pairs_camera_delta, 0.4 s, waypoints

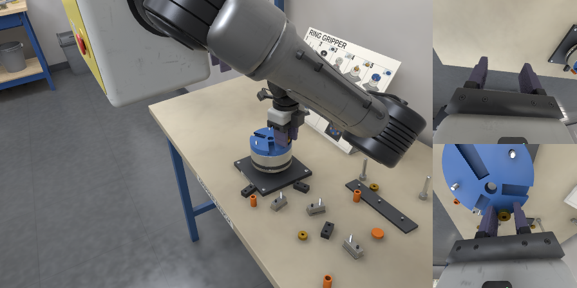R 193 -18 968, 11 81 58, 73 -46 51, 32. L 17 -272 1195, 12 81 58, 41 49 -77, 60. Base. Camera 698, -11 -81 -58

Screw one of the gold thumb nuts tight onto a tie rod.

R: position x=+0 y=+0 z=+0 rotation rx=-5.7 ry=-40.7 rz=-29.1 | L: position x=+0 y=+0 z=+0 | base forward=+0 left=+0 turn_left=+0.0
